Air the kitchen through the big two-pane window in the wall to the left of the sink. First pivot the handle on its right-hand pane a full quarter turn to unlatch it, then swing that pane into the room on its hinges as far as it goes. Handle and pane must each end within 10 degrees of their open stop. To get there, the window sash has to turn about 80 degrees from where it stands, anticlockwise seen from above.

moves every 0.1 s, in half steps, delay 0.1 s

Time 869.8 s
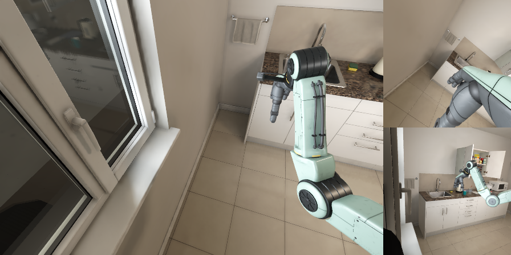C545 R574613390500600500533500594115t519487648i527625649m505626650r484626645e585623309

hold
R492500498501498502500t500503501i500496501m500496500r500496500
R478502496503496505500t500507501i500493501m500493500r500493500
R457504490506494508500t500510501i500491500m500490500r500490500
R433506486509492513500t500510500i500491500m500490500r500490500
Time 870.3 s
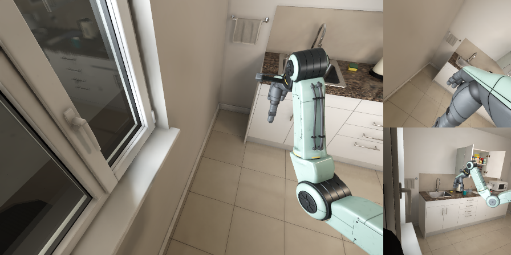C545 R571614390497600502531499595108t520493649i527619650m505620650r484620645e584624308

R416506481509490519500t500510500i500491500m500490500r500490500
R407506477510488523500t500510500i500490500m500490500r500490500
R405506476510488523500t500511500i500489500m500489500r500490500
R407508475508488525500t500511500i500490500m500489500r500489500
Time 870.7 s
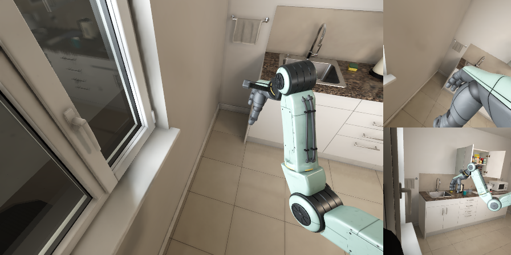C545 R551615386482598509523495597081t520506649i527606650m505607650r484607645e579628303

R408506473507488527500t500510500i500490500m500489500r500489500
R406506471505488528500t500509500i500490500m500489500r500489500
R407504469503488528500t500509500i500495500m500495500r500495500
R409504467502488530500t500502500i500495500m500495500r500495500
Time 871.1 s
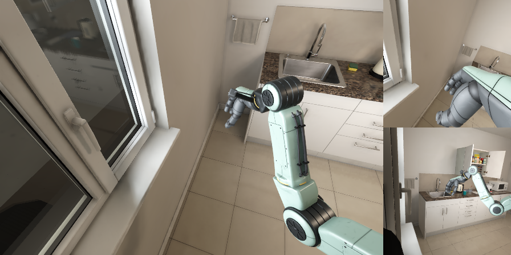C545 R529616380463592511516495599055t520519649i527593650m505592650r484593645e575634297

R409504467500490531500t500502500
R410504465498490531500t500502500m500499500
R410502463498490531500t501512498i500493499m500497499
R411502461496490530500t500502500i500499500m500499500
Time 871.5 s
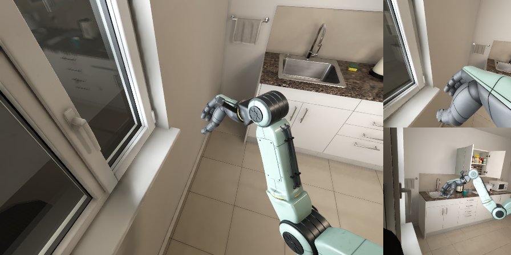C545 R507616372442581507508497600047t520523649i527589650m505589650r484589645e571638291

R413502460494490531500i500501500
R414502458493490533500
R414502458491490533500
R414500456487490532500
